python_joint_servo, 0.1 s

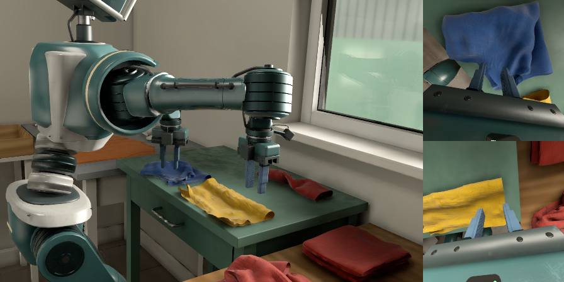R joints 107 65 -116 122 -90 77 55, 376 -275 910, 0 0 -100, 1 -100 0, 38. L joints 94 37 -111 124 82 -73 133, 341 119 864, 0 0 -100, 72 -70 0, 31. Torso joints 378. Base. Camera -340 -1106 1291, 55 80 -24, 83 -56 4
right.servo_j([1.860, 1.142, -2.030, 2.130, -1.570, 1.339, 0.952])
right.gripper.move(0.038)
left.servo_j([1.643, 0.654, -1.944, 2.166, 1.428, -1.268, 2.325])
left.gripper.move(0.031)
torso.move(0.378)
base.move(0.000, 0.000, 0.000)

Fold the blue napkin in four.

left.servo_j([1.637, 0.655, -1.949, 2.167, 1.420, -1.265, 2.327])
